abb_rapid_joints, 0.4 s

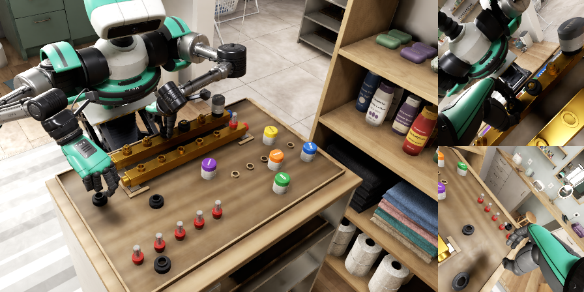R joints 111 67 -66 97 89 -81 11, 581 -299 1022, 0 0 -100, 94 35 0, 28, tips 15 25 124, 24 68 125, 6 68 126, -10 40 66, -21 39 59. L joints 117 11 -87 82 135 -113 -111, 403 -18 945, -1 -1 -100, 98 -22 -1, 33, tips 16 -23 124, 24 -71 126, 7 -71 125, -10 -43 56, -22 -42 51. Torso joints 131. Base. Camera 1216 -488 1707, -57 49 -66, 60 80 6
T_ROB_R: MoveAbsJ [110.8,66.7,-66.0,97.3,88.6,-81.5,10.6], vmax, fine, tool0;
T_ROB_R: g_MoveTo 27.7;
T_ROB_R: Set_thumb [14.9,25.4,124.4];
T_ROB_R: Set_index [23.7,68.3,125.3];
T_ROB_R: Set_middle [6.5,67.8,125.7];
T_ROB_R: Set_ring [-10.1,39.9,65.9];
T_ROB_R: Set_little [-21.1,39.0,59.4];
T_ROB_L: MoveAbsJ [117.2,11.0,-86.8,82.5,135.0,-112.8,-111.4], vmax, fine, tool0;
T_ROB_L: g_MoveTo 32.5;
T_ROB_L: Set_thumb [16.1,-23.3,123.7];
T_ROB_L: Set_index [24.0,-70.6,125.7];
T_ROB_L: Set_middle [6.5,-71.0,125.3];
T_ROB_L: Set_ring [-10.2,-42.6,55.6];
T_ROB_L: Set_little [-21.9,-41.9,50.7];
Set_torso [131.1];
Set_base [0.0,0.0,0.0];

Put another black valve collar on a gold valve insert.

T_ROB_R: MoveAbsJ [110.7,66.8,-66.0,97.3,88.6,-81.4,10.5], vmax, fine, tool0;
T_ROB_R: g_MoveTo 27.3;
T_ROB_R: Set_thumb [14.8,25.6,124.4];
T_ROB_R: Set_index [23.7,67.8,125.2];
T_ROB_R: Set_middle [6.5,67.9,125.6];
T_ROB_R: Set_ring [-10.2,39.9,65.6];
T_ROB_R: Set_little [-20.8,39.0,59.3];
T_ROB_L: MoveAbsJ [118.6,8.9,-88.4,81.3,134.4,-115.2,-117.2], vmax, fine, tool0;
T_ROB_L: g_MoveTo 36.6;
T_ROB_L: Set_thumb [16.1,-21.9,123.9];
T_ROB_L: Set_index [23.8,-72.8,125.7];
T_ROB_L: Set_middle [6.3,-73.7,125.4];
T_ROB_L: Set_ring [-10.3,-42.9,55.2];
T_ROB_L: Set_little [-21.4,-41.5,51.2];
Set_base [0.0,-0.1,0.0];
